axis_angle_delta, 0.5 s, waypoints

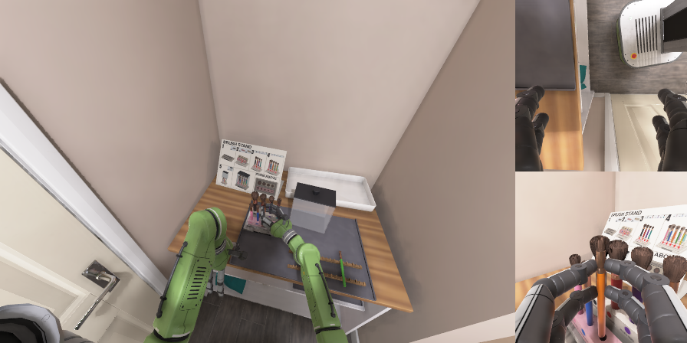R 625 1 978, 79 62 1, 62 -79 0, 5, tips 18 -10 146, 18 10 146, -18 10 146, -18 -11 146. L 365 131 987, 3 -5 -100, -98 20 -4, 126, tips 18 74 147, 18 -74 147, -18 -74 147, -18 74 147. Base. Camera 118 5 1606, 78 5 -62, 6 -100 0

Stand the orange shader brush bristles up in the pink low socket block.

right position: 0.0 -0.1 -1.2; rotation: -0.85 -0.52 0.00 0.6; gripper: 0.0; thumb: 0.0 1.3 -0.6; index: 0.1 -2.1 -1.0; middle: 0.1 -2.1 -1.0; ring: 0.1 1.8 -0.8
left position: 0.0 0.0 0.0; rotation: -0.98 0.18 0.03 0.1
base: 0.0 0.0 0.0
